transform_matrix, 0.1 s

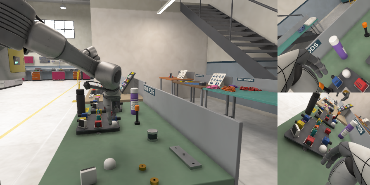R 531 -254 119, 0 0 -100, 28 96 0, 61, tips 12 12 134, 26 90 135, 6 90 135, -11 43 71. L 586 391 259, 0 0 -100, -94 35 0, 45, tips 14 -20 134, 26 -81 136, 7 -82 136, -11 -43 71. Base. Camera 422 -1015 349, 30 94 -15, 95 -30 -1
right matrix: -0.960 0.281 -0.002 0.531 0.281 0.960 0.003 -0.254 0.002 0.003 -1.000 0.119; gripper: 0.061; thumb: 0.012 0.012 0.134; index: 0.026 0.090 0.135; middle: 0.006 0.090 0.135; ring: -0.011 0.043 0.071
left matrix: -0.347 -0.938 -0.004 0.586 -0.938 0.347 0.002 0.391 -0.001 0.004 -1.000 0.259; gripper: 0.045; thumb: 0.014 -0.020 0.134; index: 0.026 -0.081 0.136; middle: 0.007 -0.082 0.136; ring: -0.011 -0.043 0.071
base: 0.000 0.000 0.000

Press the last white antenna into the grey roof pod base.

right matrix: -0.988 0.153 -0.011 0.520 0.153 0.988 -0.001 -0.307 0.011 -0.003 -1.000 0.108; ring: -0.011 0.044 0.071
left matrix: -0.347 -0.938 -0.004 0.586 -0.938 0.347 0.003 0.391 -0.001 0.005 -1.000 0.259; thumb: 0.013 -0.020 0.135; index: 0.026 -0.082 0.136; middle: 0.008 -0.082 0.135; ring: -0.011 -0.044 0.070
